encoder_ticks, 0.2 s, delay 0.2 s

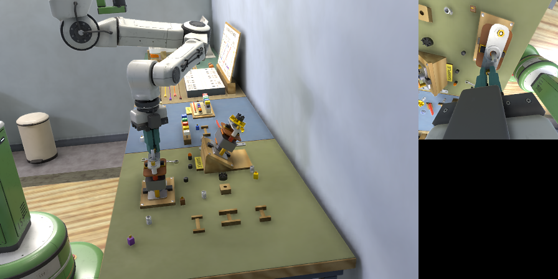R joints -15 82 104 129 -75 -84 -51, 526 -223 134, 0 0 -100, -90 -43 0, 9. Torso joints 439. Base. Camera 606 -1280 608, 8 91 -40, 99 -11 -6
1878,2982,3231,3515,1195,1091,1465,9,439,0,0,2048

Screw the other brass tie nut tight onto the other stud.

1906,3047,3269,3516,1174,1154,2006,0,440,0,0,2048
